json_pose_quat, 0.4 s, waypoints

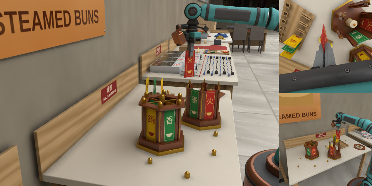R 651 104 340, 0 0 -100, -74 67 0, 2. Camera 417 1602 580, 32 -90 -29, -94 -33 0
{"arm": {"position": [0.651, 0.104, 0.340], "rotation": [0.000, -0.405, 0.914, -0.001], "gripper": 0.002}}

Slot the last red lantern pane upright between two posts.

{"arm": {"position": [0.601, 0.148, 0.361], "rotation": [0.000, -0.290, 0.957, 0.001], "gripper": 0.000}}
